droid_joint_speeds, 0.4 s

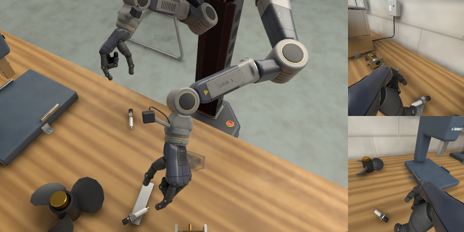R joints -78 49 74 119 -41 -76 27, 494 -88 136, 32 41 -85, 78 -63 -1, 36, tips 15 9 125, 15 78 126, 6 44 74, -10 40 66, -21 39 60. L joints 27 73 -83 59 25 -57 120, 761 214 103, 57 -33 -75, -50 -86 0, 34, tips 15 -13 124, 15 -81 126, 6 -43 74, -10 -41 66, -22 -39 59. Torso joints 627. Camera 941 388 742, -51 -31 -80, -51 86 -1

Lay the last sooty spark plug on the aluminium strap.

[-0.54, -0.23, 0.42, -0.34, -0.26, 0.70, 1.05, 0.73, 0.000, -0.001, 0.001, 0.000, -0.003, 0.000, -0.001, -0.001, 0.003, 0.000, -0.003, 0.000, -0.001, 0.000, -0.002, 0.69, 0.07, -0.04, 0.79, 0.15, -0.21, -0.13, 0.61, 0.000, 0.000, 0.000, 0.000, 0.000, 0.000, 0.000, 0.000, 0.000, 0.000, 0.000, 0.000, 0.000, 0.000, 0.000, -0.002]
